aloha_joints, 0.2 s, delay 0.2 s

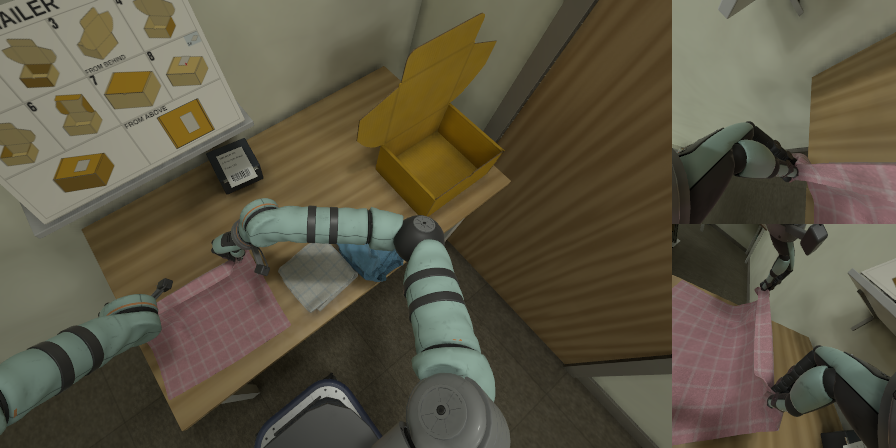R joints 58 51 -54 96 86 -64 21, 538 -126 130, 0 0 -100, 65 76 -1, 0, tips 12 29 105, 16 40 105, 3 41 106. L joints 115 28 -127 93 98 -72 153, 542 112 131, 0 0 -100, -76 -65 0, 0, tips 13 -36 106, 19 -44 106, 4 -35 104. Torso joints 266. Base. Camera 196 -133 897, 32 -28 -91, -60 -80 3
[2.002, 0.491, -2.216, 1.616, 1.702, -1.257, 2.674, 0.00, 0.013, -0.036, 0.106, 0.019, -0.044, 0.106, 0.004, -0.035, 0.104, 1.021, 0.885, -0.939, 1.675, 1.507, -1.117, 0.363, 0.00, 0.012, 0.029, 0.105, 0.016, 0.040, 0.105, 0.003, 0.041, 0.106, 0.266, 0.000, 0.000, 0.000]

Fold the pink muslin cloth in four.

[1.923, 0.465, -2.207, 1.500, 1.642, -1.212, 2.579, 0.00, 0.014, -0.054, 0.099, 0.017, -0.032, 0.101, 0.004, -0.033, 0.102, 1.020, 0.820, -0.943, 1.538, 1.505, -1.077, 0.265, 0.00, 0.014, 0.046, 0.100, 0.017, 0.031, 0.101, 0.004, 0.035, 0.102, 0.266, 0.000, 0.000, 0.000]
